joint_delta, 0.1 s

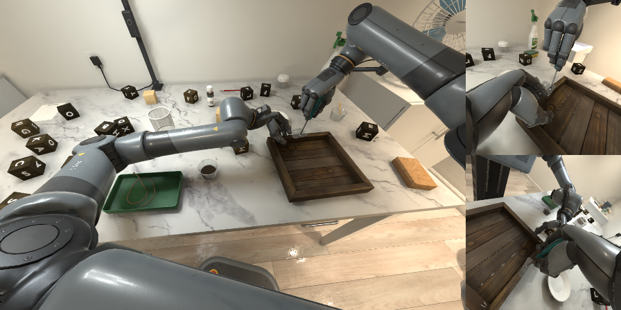R joints 89 46 -66 57 129 -101 -84, 620 -142 130, 0 -2 -100, -53 85 -1, 1, tips 25 36 122, 25 62 126, 6 46 119, -14 43 56. L joints 52 49 -57 116 50 -40 83, 561 -73 65, -14 -71 -69, -98 22 -3, 34, tips 17 -22 124, 26 -72 125, 6 -72 124, -15 -72 121. Torso joints 439. Base. Head 13 50. Camera 123 18 441, 63 14 -76, 22 -98 0

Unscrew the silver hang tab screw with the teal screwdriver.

R475572501600501616643499t496513496i499484495m500502501r500500500 L498495494490510500497501t500501500i500500500r500495502
